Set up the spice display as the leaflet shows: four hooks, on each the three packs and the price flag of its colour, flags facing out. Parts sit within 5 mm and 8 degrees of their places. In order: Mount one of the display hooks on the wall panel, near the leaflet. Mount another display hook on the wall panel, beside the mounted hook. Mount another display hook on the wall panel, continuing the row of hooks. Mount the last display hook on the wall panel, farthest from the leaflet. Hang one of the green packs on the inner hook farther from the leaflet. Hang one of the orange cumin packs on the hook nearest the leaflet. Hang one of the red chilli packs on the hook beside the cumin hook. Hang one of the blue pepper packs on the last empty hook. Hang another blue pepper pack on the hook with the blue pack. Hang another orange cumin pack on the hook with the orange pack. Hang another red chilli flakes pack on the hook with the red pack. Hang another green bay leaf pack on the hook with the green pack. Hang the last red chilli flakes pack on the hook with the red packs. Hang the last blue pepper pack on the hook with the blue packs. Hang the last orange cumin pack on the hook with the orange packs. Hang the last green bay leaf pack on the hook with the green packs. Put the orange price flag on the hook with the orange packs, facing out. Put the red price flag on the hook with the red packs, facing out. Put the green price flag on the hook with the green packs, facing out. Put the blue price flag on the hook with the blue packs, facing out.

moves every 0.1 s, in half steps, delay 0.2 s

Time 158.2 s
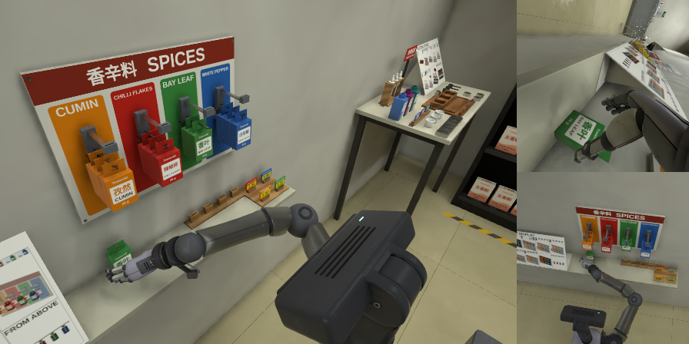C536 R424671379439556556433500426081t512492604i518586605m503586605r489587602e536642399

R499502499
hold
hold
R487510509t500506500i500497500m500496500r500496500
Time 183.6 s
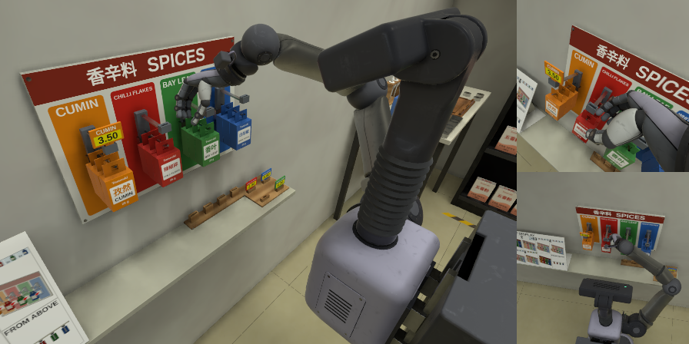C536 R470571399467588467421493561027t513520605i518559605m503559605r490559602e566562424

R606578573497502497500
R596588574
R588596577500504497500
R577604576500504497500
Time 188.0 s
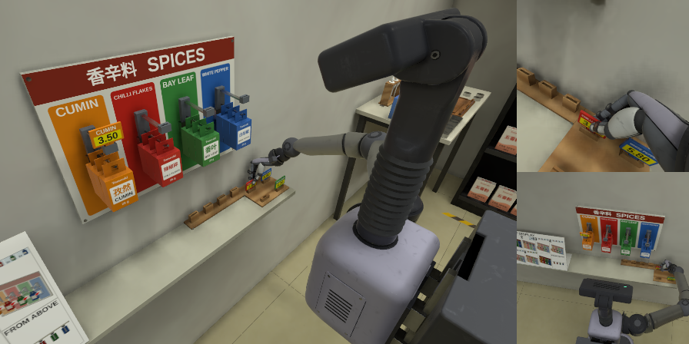C536 R503673480469589466427501568000t513532605i518544606m504546605r489545602e590608438

R521392464
R530376447500498500500
R536368439
R538362435
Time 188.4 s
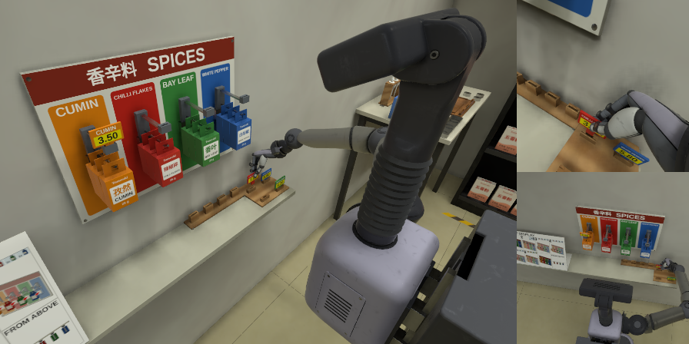C536 R505661477468589466427500569000t513532605i518544606m504546605r489545602e594603437

R539362433501498501500
R535360429
R530362426
R521364420500498500500
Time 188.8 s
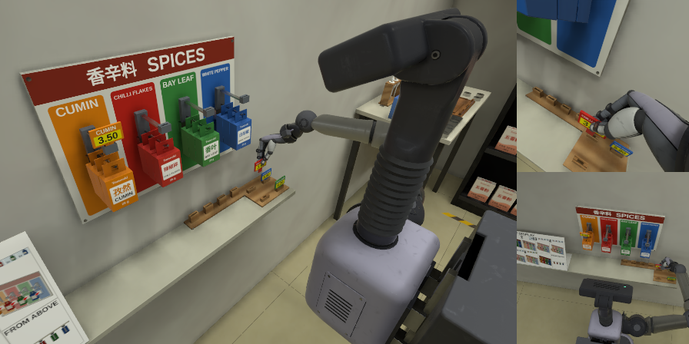C536 R511639468468589466427500568000t513532605i518544606m504546605r489545602e606600432

R512368413500496500500
R500372407
R491376399500496500500
R478382395501496501500e480466508
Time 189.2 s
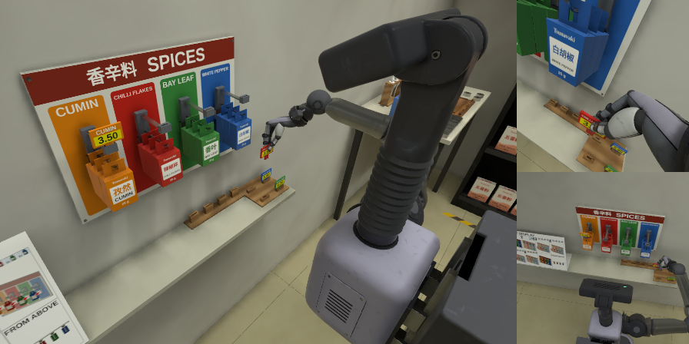C536 R514618455468588466426499567000t513532605i518544606m504546605r489545602e613600428

R469388390
R457394390501496501500
R446400389t500509498i500498499
R433402393501496501500
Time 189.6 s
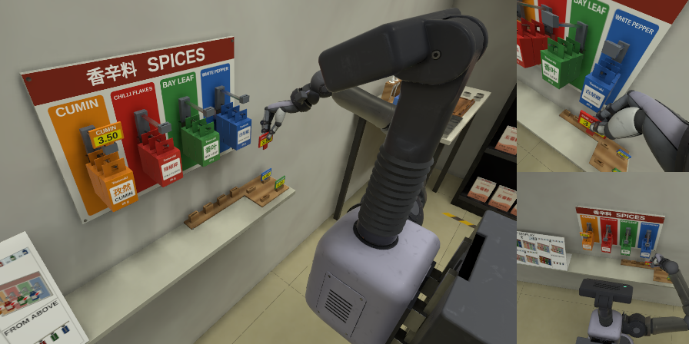C536 R511600439468589466425498566000t513532605i518544606m504546605r489545602e611595429

R423406397501496501500
R410410403
R400414410e398408491
R388420418501498501500
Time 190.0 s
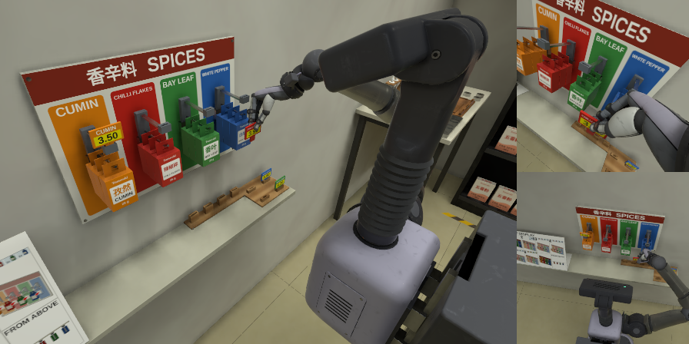C536 R501585423469589466424497564000t512532606i518544606m504546605r489545602e601583431

R380426424
R374432429500496503500
R371434432
R373438438e373446449
